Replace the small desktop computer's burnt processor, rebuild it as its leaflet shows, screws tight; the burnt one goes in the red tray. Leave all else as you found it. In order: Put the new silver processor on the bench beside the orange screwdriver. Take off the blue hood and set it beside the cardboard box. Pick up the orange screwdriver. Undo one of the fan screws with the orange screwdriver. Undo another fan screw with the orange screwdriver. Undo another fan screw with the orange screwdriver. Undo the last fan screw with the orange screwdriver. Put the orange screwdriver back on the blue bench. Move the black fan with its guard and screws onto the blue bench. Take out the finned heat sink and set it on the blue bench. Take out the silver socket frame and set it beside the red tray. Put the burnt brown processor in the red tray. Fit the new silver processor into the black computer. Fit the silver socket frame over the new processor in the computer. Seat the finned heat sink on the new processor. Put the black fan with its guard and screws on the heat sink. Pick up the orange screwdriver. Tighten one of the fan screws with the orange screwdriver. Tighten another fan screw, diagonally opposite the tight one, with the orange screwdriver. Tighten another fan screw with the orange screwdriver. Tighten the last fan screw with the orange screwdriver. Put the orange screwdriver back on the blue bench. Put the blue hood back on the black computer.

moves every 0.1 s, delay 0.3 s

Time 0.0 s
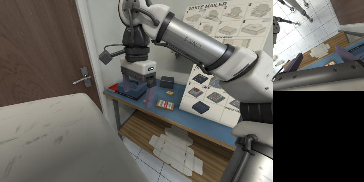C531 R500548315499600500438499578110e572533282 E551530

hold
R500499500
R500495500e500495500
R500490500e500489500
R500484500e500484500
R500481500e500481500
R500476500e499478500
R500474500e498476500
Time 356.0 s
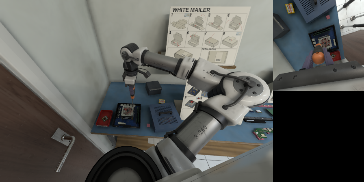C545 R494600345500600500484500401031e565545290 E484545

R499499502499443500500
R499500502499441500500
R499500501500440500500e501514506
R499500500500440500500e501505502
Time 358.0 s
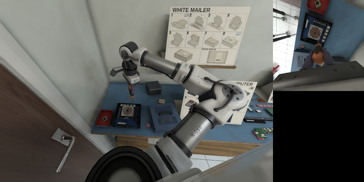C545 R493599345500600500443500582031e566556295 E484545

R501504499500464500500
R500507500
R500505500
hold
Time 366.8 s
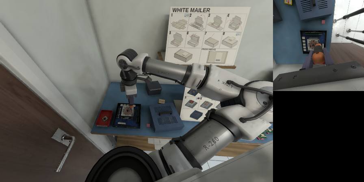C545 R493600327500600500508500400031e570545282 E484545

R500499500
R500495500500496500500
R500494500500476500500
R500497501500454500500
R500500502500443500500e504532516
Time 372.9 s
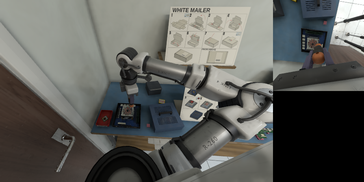C545 R493598328500600500539500408031e570548283 E484545

R498500501500440500500e499501502
R498500500499440500500e499500502
R499499500499440499500e500499501
R499499500500440500500e499498500
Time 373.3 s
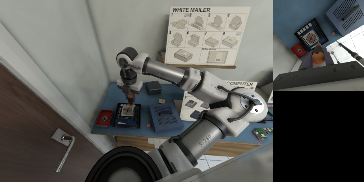C545 R492598328500600500595500469031e571556287 E484545

R499500500500440500500e500502501
R499500499499441500500e500499500
R499500499499440500500e499502502
R499500499499440500500e500499500
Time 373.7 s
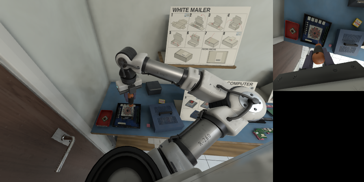C545 R492598328500600500585500553031e570555288 E484545

R499500498499440500500e500496498
R500500498500440500500e500500499
R500500498500440500500e501500498
R501500499499440500500e500501500
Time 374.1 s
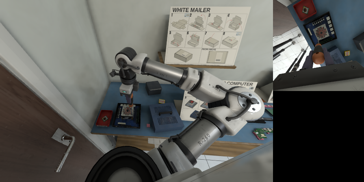C545 R491598328500600500515500599031e570556288 E484545

R501500499499440499500e500500500
R501499499499440500500e501500499
R501499499499440500500e502500498
R502500499499444500500e501496496
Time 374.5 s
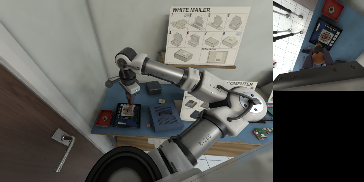C545 R492598327500600500434500575031e571555287 E484545

R501504499500464500500
R500507500500490500500
R499506500500522500500e499489495
R499502500500546500500e498482493
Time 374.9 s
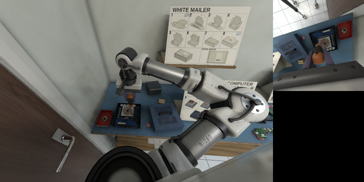C545 R492598327500600500400500504031e571555287 E484545

R499502501500558500500
R499502501500560500500e496481493
R499502501500561500500e497489496
R499502501500561500500e499501502
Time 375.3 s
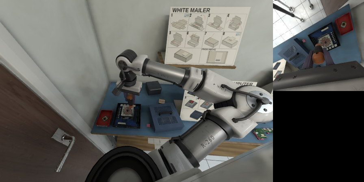C545 R492600327500600500409500541031e571552285 E484545

R500502501500561500500e498500502
R500502501500560500500e500501501
R500502501500560500500e500499500
R500502501500561500500e501500500
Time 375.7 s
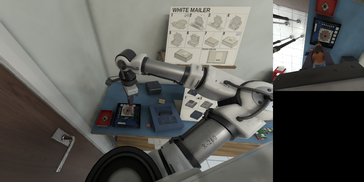C545 R492600327500600500472500596031e570547283 E484545

R501502501500561500500e501504502
R501502501501561500500e501502500
R501502501501561500500e501500499
R501502500501561500500e501501499
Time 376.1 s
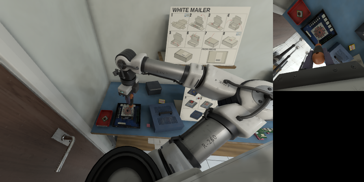C545 R492600328500600500555500583031e569546283 E484545

R502502500501560500500e502501498
R502502500501560501500e501503499
R501502500500561500500e503502499
R501502499500561500500e501499498
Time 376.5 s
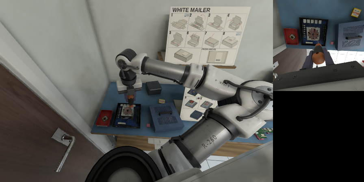C545 R492600328501600500599499512031e569547283 E484545

R501502499501561500500e501500498
R501502499501561500500e500497497
R500502499500560500500e499492495
R500502499500556500500e498490495
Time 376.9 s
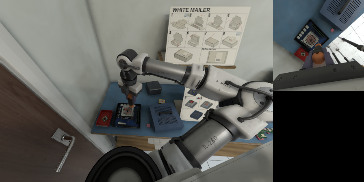C545 R493600328500600500573500432031e570547283 E484545

R500502499501537500500e500496497
R500502500500515500500
hold
hold
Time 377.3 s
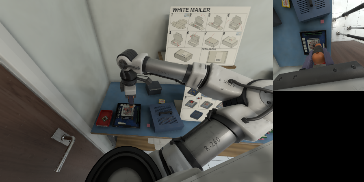C545 R493600327500600500502500400031e570544281 E484545

R500498500
R500495500500496500500
R500495500500476500500
R500498501500454500500
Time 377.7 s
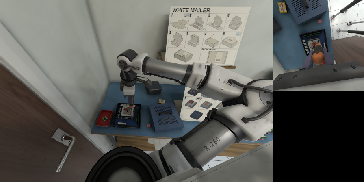C545 R493600327500600500496500400031e570544281 E484545

R500500502500443500500e504531516
R500500502499441500500
R499500501499440499500e501513508
R499499501500440499500e499502503
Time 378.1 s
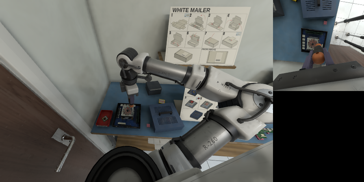C545 R493599328500600500539500408031e570548283 E484545

R499499500500440500500e499500501
R499500500499440500500e500501501
R499500500499440500500e499502502
R498500500499440500500e500498500
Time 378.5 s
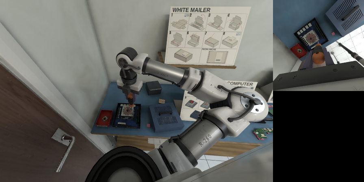C545 R493598328501600500595500470031e571555287 E484545

R498500500500440500500e500501501
R499500499500441500500e500500500
R499500499499440500500e500500500
R500499499499440500500e500500500
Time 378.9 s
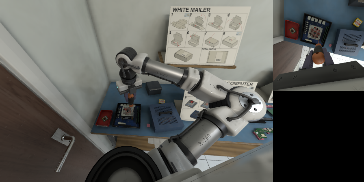C545 R492598328500600500585500553031e571556288 E484545

R500499499499440500500e500500500
R500500498499440500500e500498499
R500501498499440500500e500497498
R500500499500440500500e500497498
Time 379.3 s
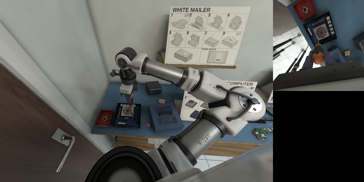C545 R492598328500600500515500599031e571556288 E484545

R501499499500440500500e501503500
R501499499499440500500e501500499
R501500499499440500500e500502500
R501501499500444499500e501499498
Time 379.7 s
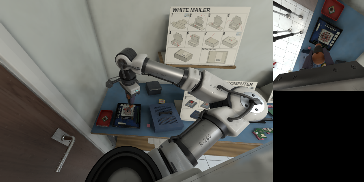C545 R492599327500600500434500575031e571555287 E484545

R501504499500464500500e501500498
R501506500500490500500
R499505501500522500500
R499502501500546499500e497483495
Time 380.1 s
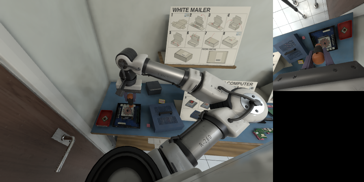C545 R492599327500600500400500504031e571556287 E484545

R499502501500558499500
R499502501500560500500
R499502501500561500500e498489496
R499502501500561500500e500502502
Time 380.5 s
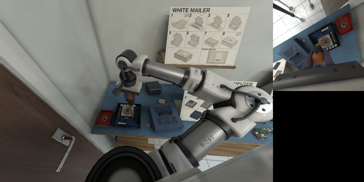C545 R492600327500600500409500541031e571552285 E484545

R500502501500561500500e499500501
R500502501501561500500e500501501
R500502501501561500500e501503502
R500502501500561500500e500501501
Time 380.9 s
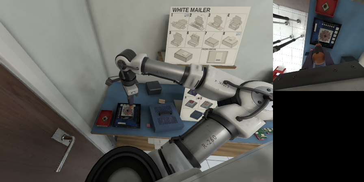C545 R492600328500600500472500596031e570547283 E484545

R501502501500561500500e501502500
R501502500501561500500e501498497
R501502500501561500500e501501499
R501502500500561500500e502504501
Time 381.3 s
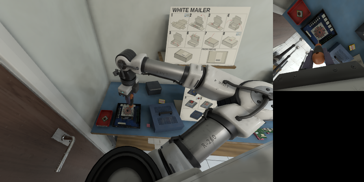C545 R492600328500600500555500583031e569547284 E484545

R501502500500560500500e502501499
R502502500500560500500e501502500
R501502499501561500500e501498497
R501502499501561500500e501500498
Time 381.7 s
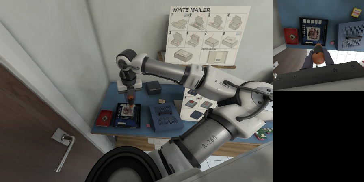C545 R492600328500600500599500512031e570547283 E484545

R501502499500561500500e500498498
R501502499500561500500e500498498
R500502499500561500500e499493496
R500502498501557500500e498488493
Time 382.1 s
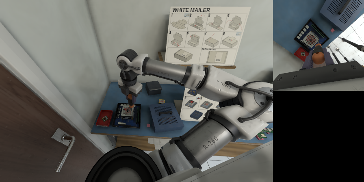C545 R493600328500600500574500432031e570547282 E484545

R500502499500537500500
R500502500500515500500
hold
hold
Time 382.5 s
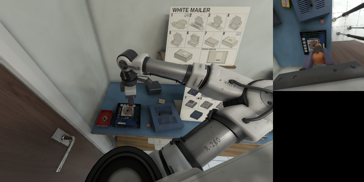C545 R493600327500600500502500400031e570544281 E484545

R500499500
R500495500500496499500
R500495501500476499500
R500497501499454500500
R500499501499443500500
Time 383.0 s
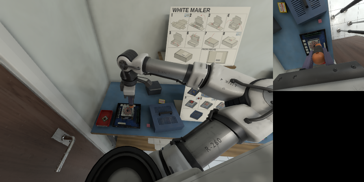C545 R493600327500600500496500400031e569543280 E484545

R500500502499441500500e504532516
R499500501500440500500e501524513
R499500501499440500500e500513508
R498499501500440500500e499500502
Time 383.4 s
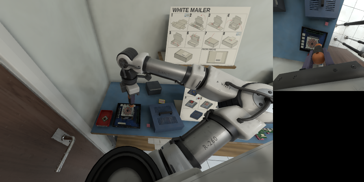C545 R493599328500600500548500412031e571549283 E484545

R498500501500440500500e499501502
R499500500500440500500e499498500
R499500499499440500500e499500501
R499500499499440500500e499500501
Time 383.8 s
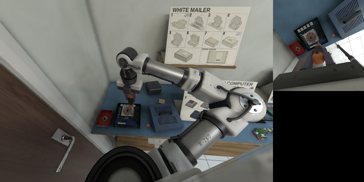C545 R492599328500600500598500480031e571556287 E484545

R499500499499440500500e499500501
R499500499500440500500e500502501
R499500499500440500500e500498499
R499499499499440500500e500501501
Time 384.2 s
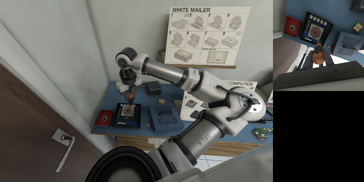C545 R492599328500600500579500562031e571556288 E484545

R500499498499441500500e500499499
R500500498499440500500e500496497
R501500499500440500500e500500499
R501500499500440500500e500500499
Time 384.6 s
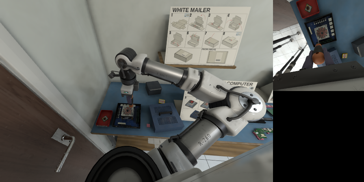C545 R492599328500600500504500600031e570556288 E484545

R501500499499440500500e501502500
R501500499499440499500e500500500
R501500499499444499500e501501500
R501504500500464500500e501498497
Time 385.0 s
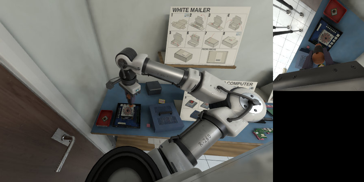C545 R492599327500600500426499568031e571556287 E484545

R500507500500486500500e501493495
R500505500
hold
hold
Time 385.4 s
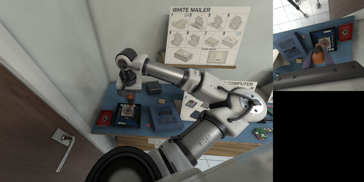C545 R492599327500600500400500501031e571556287 E484545

R500502500500524500500
R499502500500548500500
R499502501500560500500e496477491
R499502501500561500500e497486495
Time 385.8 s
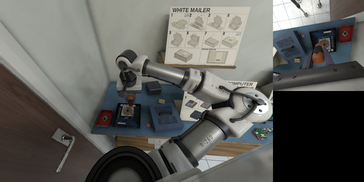C545 R492600327500600500400500499031e571554286 E484545

R499502501500561500500e499500502
R499502501500561500500e499501502
R500502501500561500500e499500501
R500502501500561500500e500504503
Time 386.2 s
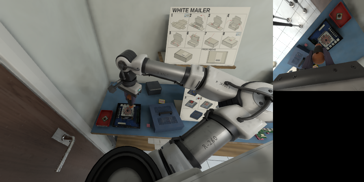C545 R492600327500600500426500568031e570547283 E484545

R500502501500561500500e500501501
R501502501500561500500e500501501
R501502501501561500500e501500499
R501502501501561500500e500500500
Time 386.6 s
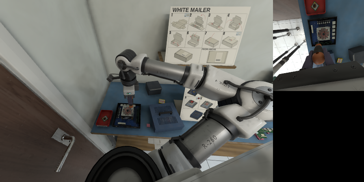C545 R492600328500600500504500600031e570547284 E484545

R501502501500561500500e502504501
R502502500500561500500e501501499
R501502500501561500500e501500498
R501502499501561500500e501501499
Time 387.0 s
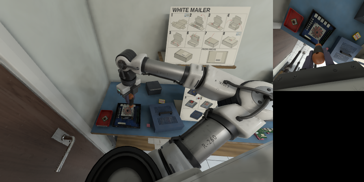C545 R492600328500600500578500562031e570547283 E484545

R501502499501561500500e500498498
R501502500500561500500e502501499
R501502499500561500500e501503500
R501502499501561500500e501501499
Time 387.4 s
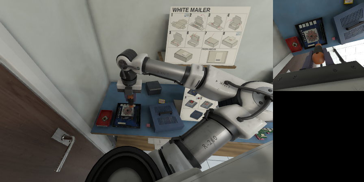C545 R493600328500600500598500480031e570547283 E484545

R500502498501561500500
R500502499500557500500e499493496
R500502499500537500500e501503501
R500502500500515500500
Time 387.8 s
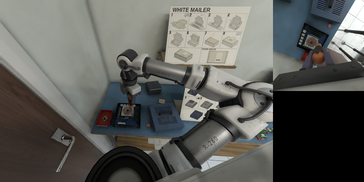C545 R493600328500600500549500413031e570547282 E484545

R500502500500504500500
hold
hold
R500498500
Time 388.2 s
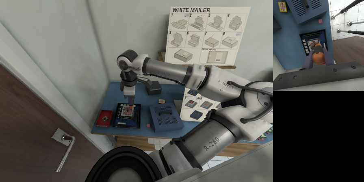C545 R493600327500600500497500400031e570546281 E484545

R500495501500496500500
R500495501500476500500
R500497501499454500500
R500499502499443500500e503531516
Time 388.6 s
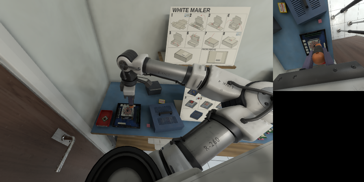C545 R493600327500600500496500400031e570545281 E484545

R499500502499441500500e501521512
R499501501500440500500e499511507
R499500500500440500500e499499501
R499500500500440500500e499501502
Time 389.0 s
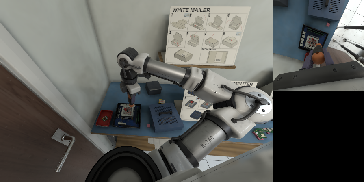C545 R493598328500600500557500418031e571553285 E484545

R499499501500440500500e499499501
R498500501500440500500e499501502
R498500500500440500500e498500502
R498500499499440500500e499497500
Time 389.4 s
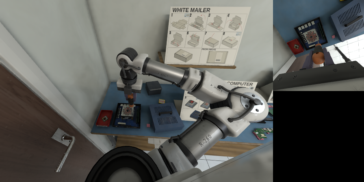C545 R493599328500600500600500491031e571555287 E484545

R499499499499440500500e499501502
R500500499500440500500e499500500
R499500499500440500500e500502501
R500500498499440499500e500499500
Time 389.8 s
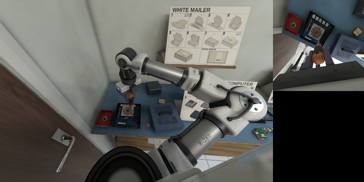C545 R492599328500600500571500570031e570555287 E484545

R500500498499440500500e500499499
R500500498499440500500e501502500
R500499498499440500500e501500499
R501500499499440500500e500502500
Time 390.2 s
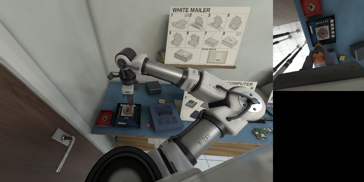C545 R492599327500600500493500600031e570556288 E484545

R501500499499441500500e501499498
R501500499500440500500e500496497
R502500499500444500500e501500498
R501504500500464500500
